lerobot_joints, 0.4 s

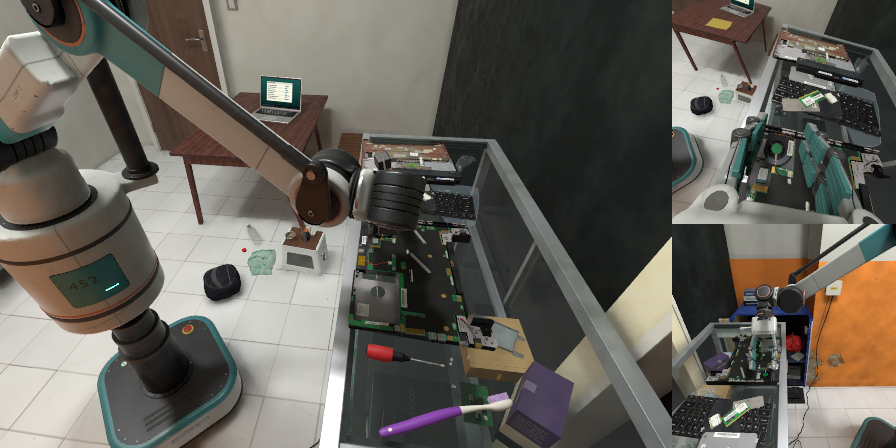R joints -34 59 124 49 98 83, 539 574 1050, -54 54 -64, 71 71 0, 55. Torso joints 206. Camera 910 151 1462, -62 48 -63, 61 79 0
{"j1.pos": -34.1, "j2.pos": 58.7, "j3.pos": 123.9, "j4.pos": 49.4, "j5.pos": 98.2, "j6.pos": 82.8, "grip.pos": 46, "t1.pos": 206.1}

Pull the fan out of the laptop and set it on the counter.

{"j1.pos": -34.1, "j2.pos": 59.7, "j3.pos": 124.8, "j4.pos": 49.4, "j5.pos": 98.2, "j6.pos": 82.8, "grip.pos": 46, "t1.pos": 206.1}
